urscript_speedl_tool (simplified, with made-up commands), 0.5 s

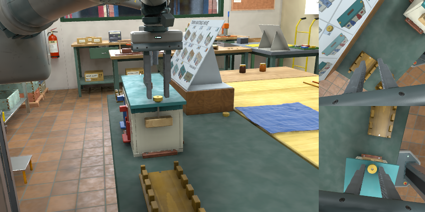R -10 203 794, -1 100 1, -98 0 -19, 36. L -36 205 1374, 0 100 0, -55 0 -83, 33. Base. Camera 393, -1 29 96, 100 3 0

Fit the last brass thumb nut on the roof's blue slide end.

right: speedl(in_tool([-0.120, -0.139, -0.023, 0.00, -0.03, -0.10]), a=5)
right: rq_move(165)
left: speedl(in_tool([0.000, -0.001, 0.000, 0.00, 0.00, 0.00]), a=5)
left: rq_move(188)
set_base([0.000, 0.000, 0.000])
